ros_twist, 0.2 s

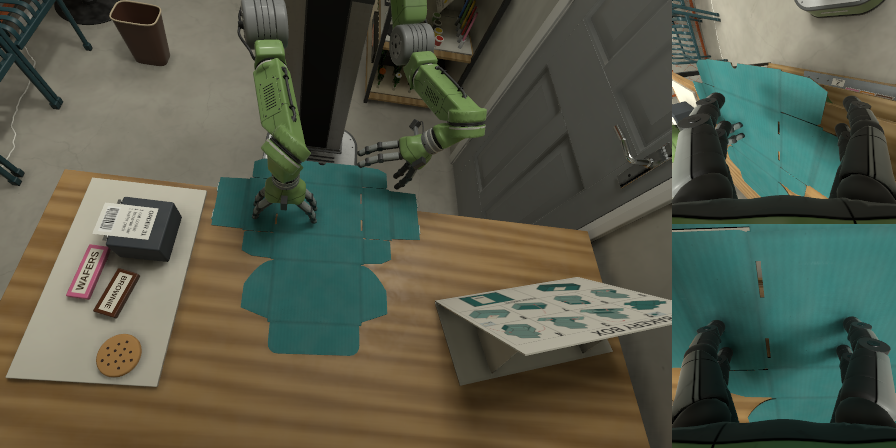R 601 -57 835, 0 0 -100, -3 100 0, 126, tips 18 -74 147, 18 74 147, -18 74 147, -18 -74 147. L 463 186 872, 3 -58 -82, -2 82 -58, 126, tips 18 74 147, 18 -74 147, -18 -74 147, -18 74 147. Base. Camera 1019 -13 1637, -44 10 -89, -5 99 13

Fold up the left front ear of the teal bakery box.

right_twist: {linear: {x: 0.000, y: 0.000, z: 0.000}, angular: {x: 0.00, y: 0.00, z: 0.00}}
right_gripper: {position: 0.126}
right_thumb: {thumb_x: -0.001, thumb_y: -0.002, thumb_z: -0.006}
right_index: {index_x: 0.000, index_y: 0.000, index_z: 0.000}
right_middle: {middle_x: 0.000, middle_y: 0.000, middle_z: 0.000}
right_ring: {ring_x: 0.000, ring_y: 0.000, ring_z: 0.000}
left_twist: {linear: {x: -0.010, y: -0.075, z: -0.068}, angular: {x: -0.11, y: 0.04, z: -0.02}}
left_gripper: {position: 0.126}
left_thumb: {thumb_x: 0.000, thumb_y: 0.000, thumb_z: 0.000}
left_index: {index_x: 0.000, index_y: 0.000, index_z: 0.000}
left_middle: {middle_x: 0.000, middle_y: 0.000, middle_z: 0.000}
left_ring: {ring_x: 0.000, ring_y: 0.000, ring_z: 0.000}
cmd_vel: {linear: {x: 0.000, y: 0.000}, angular: {z: 0.00}}
